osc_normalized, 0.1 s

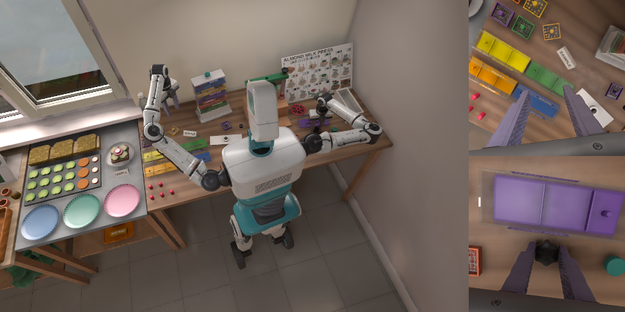R 303 -481 24, 0 0 -100, -26 -97 0, 35. L 538 293 308, 0 0 -100, 56 -83 0, 53. Base. Camera -533 294 1391, 52 -15 -84, -36 -93 -5

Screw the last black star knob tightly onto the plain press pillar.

[-0.001, 0.000, 0.036, 0.000, 0.000, 0.000, 0.54, 0.000, 0.000, 0.000, 0.000, 0.000, 0.000, 0.18, 0.000, 0.000, 0.000]
